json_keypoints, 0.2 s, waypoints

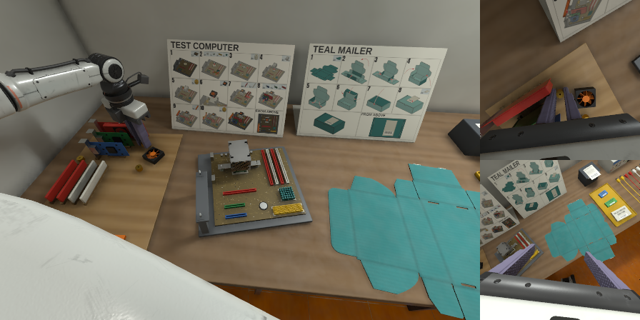R 369 -219 389, 42 3 -91, -34 -92 -19, 128. L 465 532 28, 0 0 -100, -6 -100 0, 19. Base. Camera 141 31 529, 59 26 -77, 40 -92 0
{"right": {"points": [318.2, -221.8, 497.9, 394.2, -150.5, 402.9, 343.7, -286.9, 375.4]}, "left": {"points": [464.3, 532.3, 148.1, 463.4, 513.1, 28.1, 465.8, 551.9, 28.2]}, "base": [0.0, 0.0, 0.000]}

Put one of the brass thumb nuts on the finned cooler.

{"right": {"points": [318.0, -222.0, 497.9, 394.0, -150.7, 403.0, 343.6, -287.1, 375.5]}, "left": {"points": [464.2, 532.2, 169.1, 463.6, 516.0, 49.1, 465.6, 549.0, 49.2]}}
